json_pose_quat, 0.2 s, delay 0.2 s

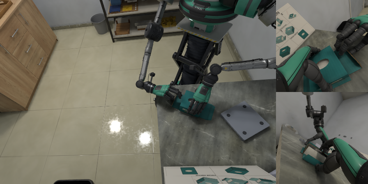R 417 110 39, -20 79 -58, -14 56 81, 49, tips 14 14 124, 24 78 126, 6 78 125, -10 40 66, -22 40 59. L 395 205 38, 10 -12 -99, -97 -22 -7, 96, tips 14 20 118, 21 -111 122, 4 -106 125, -12 -105 122, -28 -106 101. Base. Camera 854 318 834, -35 -43 -83, -65 75 -12
{"right": {"position": [0.417, 0.110, 0.039], "rotation": [0.054, 0.110, -0.882, -0.455], "gripper": 0.049, "thumb": [0.014, 0.014, 0.124], "index": [0.024, 0.078, 0.126], "middle": [0.006, 0.078, 0.125], "ring": [-0.010, 0.040, 0.066], "little": [-0.022, 0.040, 0.059]}, "left": {"position": [0.395, 0.205, 0.038], "rotation": [0.016, 0.776, -0.626, 0.076], "gripper": 0.096, "thumb": [0.014, 0.020, 0.118], "index": [0.021, -0.111, 0.122], "middle": [0.004, -0.106, 0.125], "ring": [-0.012, -0.105, 0.122], "little": [-0.028, -0.106, 0.101]}, "base": [0.000, 0.000, 0.000]}

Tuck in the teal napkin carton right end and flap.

{"right": {"position": [0.419, 0.109, 0.039], "rotation": [0.056, 0.109, -0.881, -0.456], "gripper": 0.045, "thumb": [0.016, 0.018, 0.124], "index": [0.024, 0.077, 0.126], "middle": [0.006, 0.077, 0.125], "ring": [-0.010, 0.041, 0.065], "little": [-0.021, 0.040, 0.059]}, "left": {"position": [0.395, 0.204, 0.033], "rotation": [0.025, 0.777, -0.626, 0.066], "thumb": [0.015, 0.016, 0.120], "index": [0.021, -0.097, 0.127], "middle": [0.004, -0.102, 0.126], "ring": [-0.012, -0.102, 0.123]}, "base": [0.000, 0.000, -0.001]}
